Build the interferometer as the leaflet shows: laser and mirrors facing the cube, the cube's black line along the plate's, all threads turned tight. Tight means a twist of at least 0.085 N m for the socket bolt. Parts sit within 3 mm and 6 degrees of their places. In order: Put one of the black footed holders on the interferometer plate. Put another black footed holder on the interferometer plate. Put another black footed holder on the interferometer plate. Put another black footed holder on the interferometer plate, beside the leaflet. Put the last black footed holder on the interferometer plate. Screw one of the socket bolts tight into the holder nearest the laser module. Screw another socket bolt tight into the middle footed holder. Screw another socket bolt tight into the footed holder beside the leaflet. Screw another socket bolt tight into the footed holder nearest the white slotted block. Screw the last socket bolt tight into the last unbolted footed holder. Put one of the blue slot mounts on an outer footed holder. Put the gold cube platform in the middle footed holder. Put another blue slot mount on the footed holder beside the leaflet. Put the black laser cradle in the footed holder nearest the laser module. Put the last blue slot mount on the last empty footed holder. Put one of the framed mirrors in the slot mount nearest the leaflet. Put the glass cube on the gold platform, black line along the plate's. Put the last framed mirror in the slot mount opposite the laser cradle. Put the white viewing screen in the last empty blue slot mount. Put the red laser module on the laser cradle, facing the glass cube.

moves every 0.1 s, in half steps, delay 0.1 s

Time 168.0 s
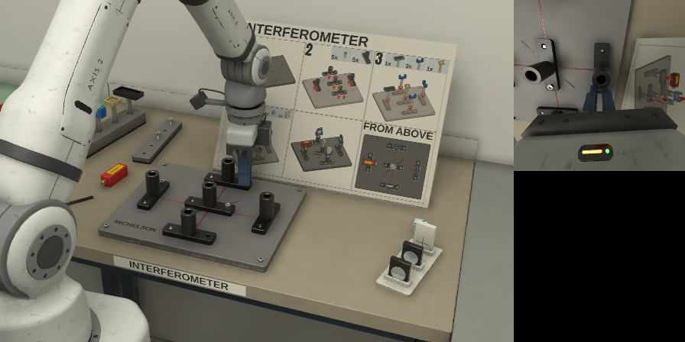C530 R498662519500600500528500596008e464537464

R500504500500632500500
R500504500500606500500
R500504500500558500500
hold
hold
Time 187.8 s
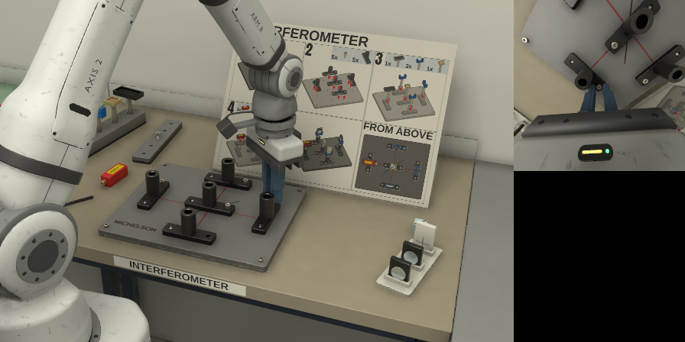C530 R510659500500600500440500580014e469532453

R500500500500374500500
R500498500500374500500
R500498500500374500500
R501500499499374499500
R499500499499374499500
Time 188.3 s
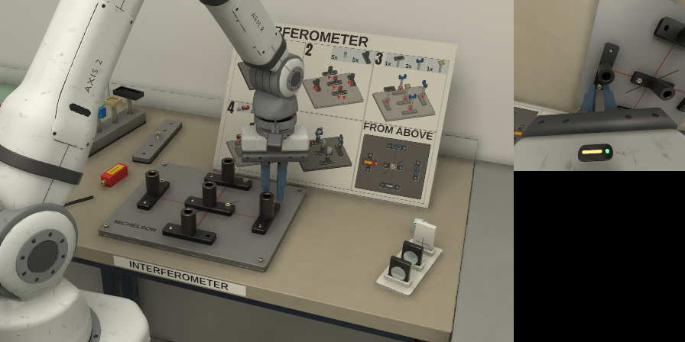C530 R510659500499600500401499484014e469532453

R499500499500374500500
R500500500500376500500
R500500500500376500500
R500500500500374500500
R500500500500374500500
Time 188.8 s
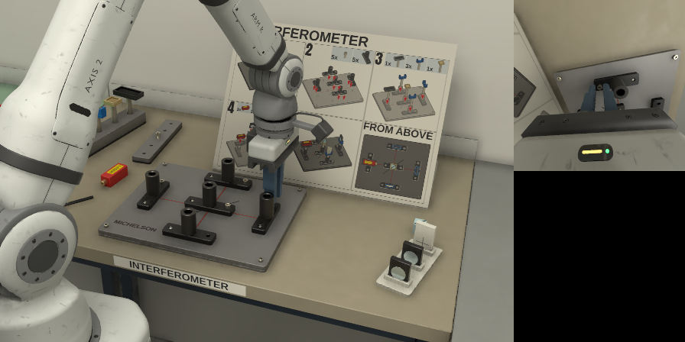C530 R510659500500600500469500405014e469532453

R500500500500374500500
R500506500500398500500
R500516500500442500500
R500520500500478500500
hold
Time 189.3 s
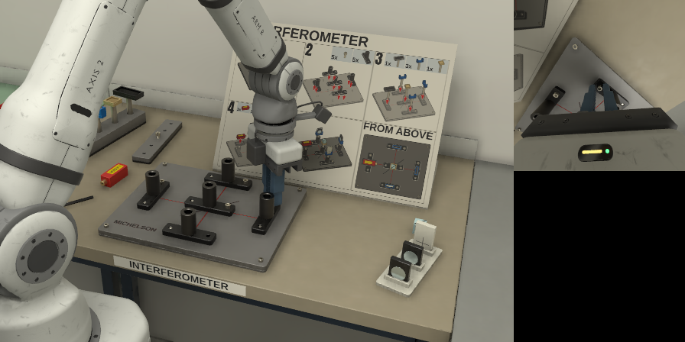C530 R510661500500600500547500412014e469533453

R500504500500498500486
hold
hold
hold
R500500500500526500500
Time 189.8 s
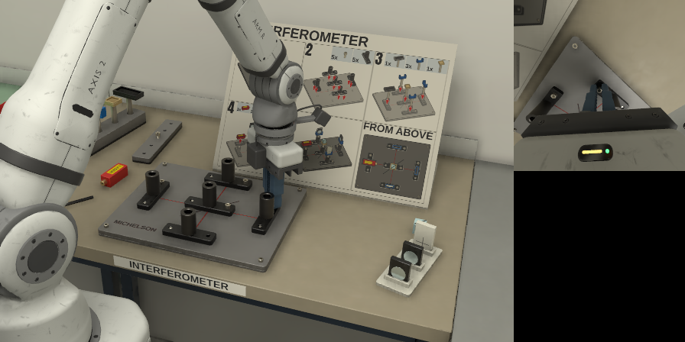C530 R510662500500600499548500412009e470534454

R500500500501572499500
R499500501500610500500
R499500501500624500500
R499500501501626501500
R499500501501626501500
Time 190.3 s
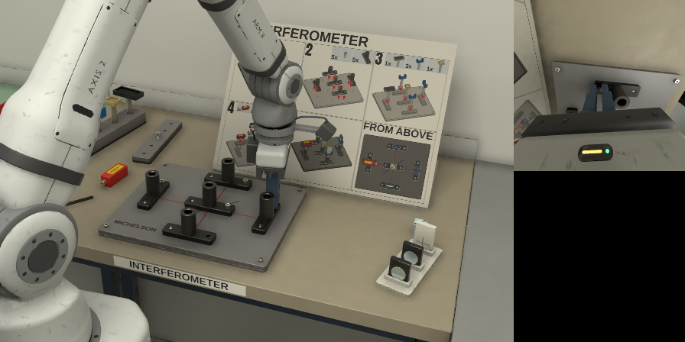C530 R510662500500600500476500403008e470534454

R499500501500628500500
R499498501500628500500
R499498501500626500500
R499498501500626500500
R499498501501626499500
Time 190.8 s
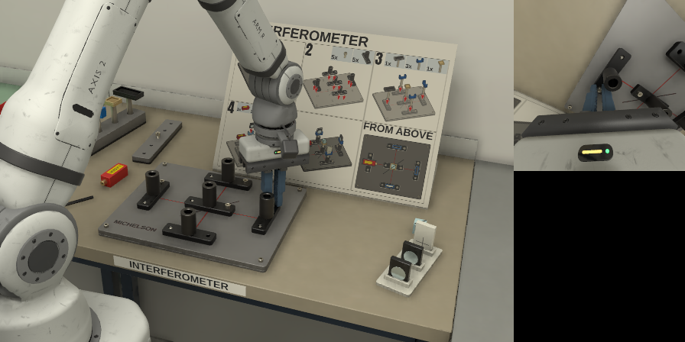C530 R510662500500600499403500477008e470534454

R499498501501626499500
R499498501501626501500
R499498501501628501500
R499500501501628501500
R499500501500626500500
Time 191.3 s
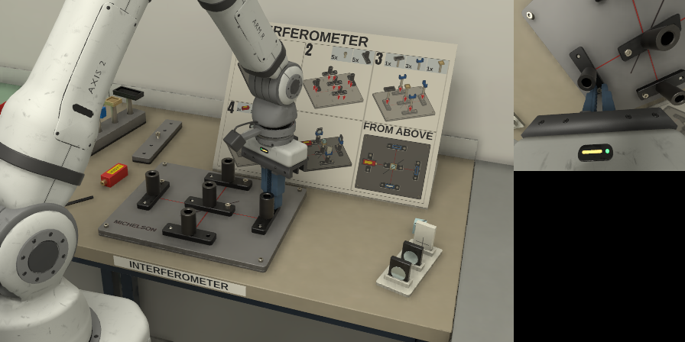C530 R510662500500600500436500577008e470534454

R499500501500626500500
R500500500500626500500
R500500500500626500500
R500500500500626500500
R500500500501628499500
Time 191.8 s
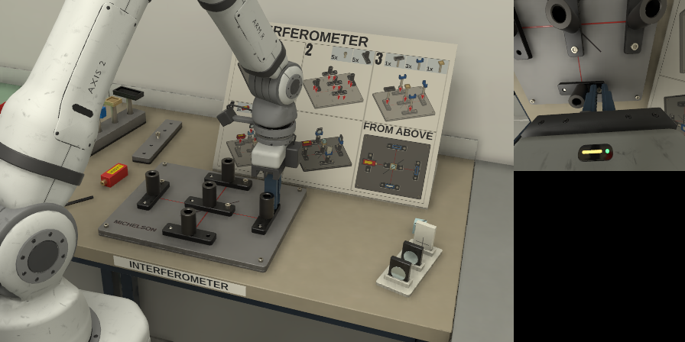C530 R510662500500600499539501592008e470534454

R501500501501628499500
R501498501500626500500
R501498501501626501500
R501498501500626500500
R500500500501626499500
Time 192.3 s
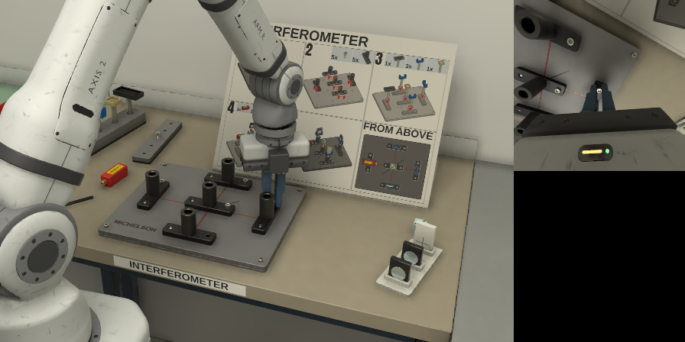C530 R510662500499600500600501507008e470534454

R500500500501600499500
R500498500500554500500
hold
R500498500500502500500
hold
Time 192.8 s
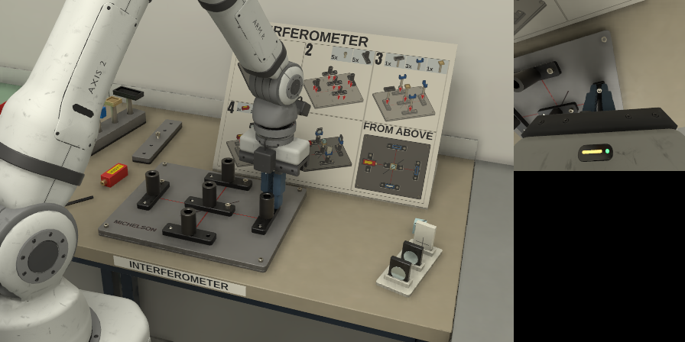C530 R510662500500600500588500452008e470534454

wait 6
R500496500500500500510
R500496500500500500505
hold
R500500500
R500494500500474500500
R500482500500426500500
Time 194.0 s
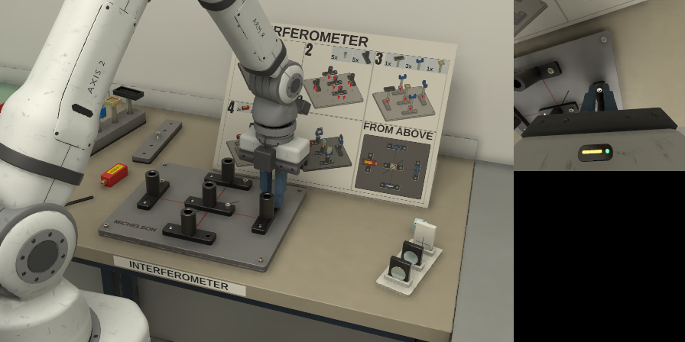C530 R510662500500600500588500452013e470534454

R499476499500390500500
R500486500500376500500
R500496500500374500500
R500502500500372500500
R499500499500372500500
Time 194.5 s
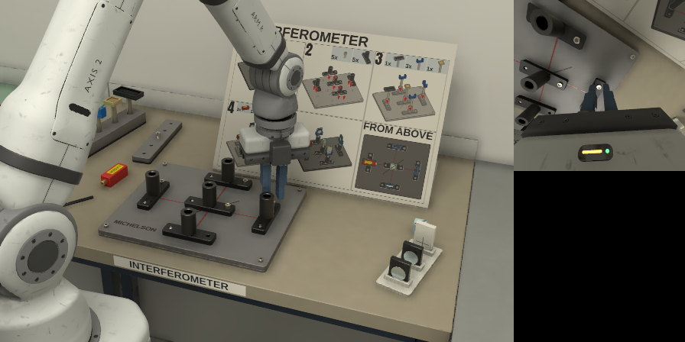C530 R510659500500600500593500536013e469532453

R499500499500372500500
R500500500500374500500
R500500500500374500500
R500500500500374500500
R500500500500372500500
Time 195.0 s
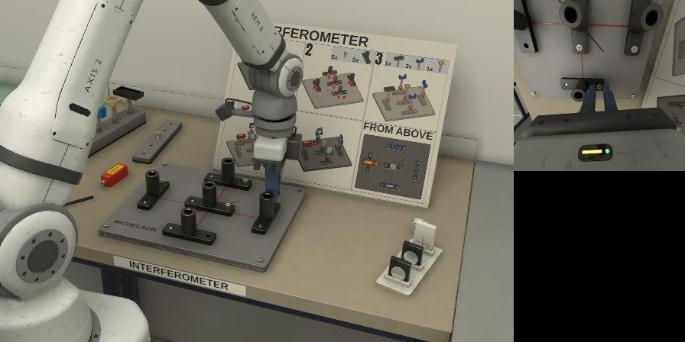C530 R510659500500600500510500599013e469532453

R500498500500372500500
R500498500500374500500
R500498500500374500500
R500500500500372500500
R500500500500372500500
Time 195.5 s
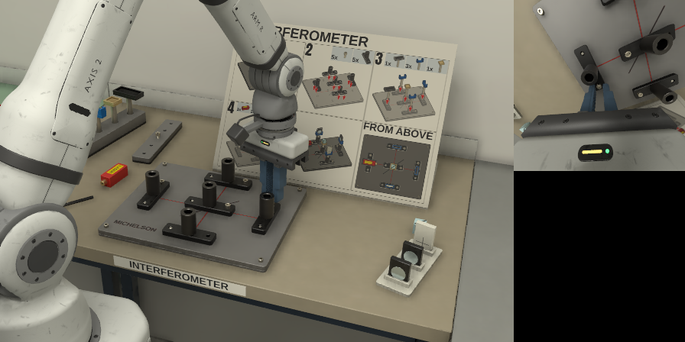C530 R510658500499600500416500554013e469532452

R500500500500374500500
R500500500499374499500
R500500500500372497500
R499500499500372500500
R499500499500374500500
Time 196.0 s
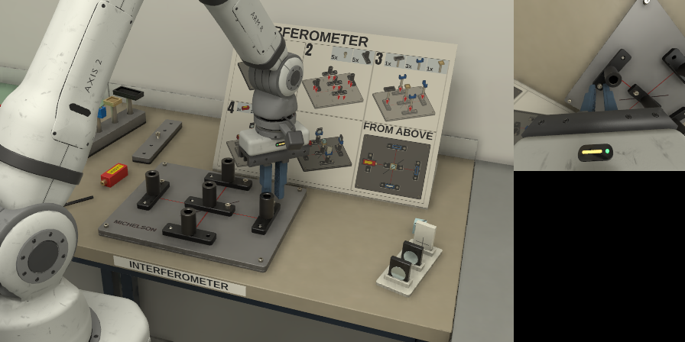C530 R510659500500600500414500449013e469532453

R501500499500374500500
R500500500500372500500
R500500500500372500500
R500500500500374500500
R500506500500398500500
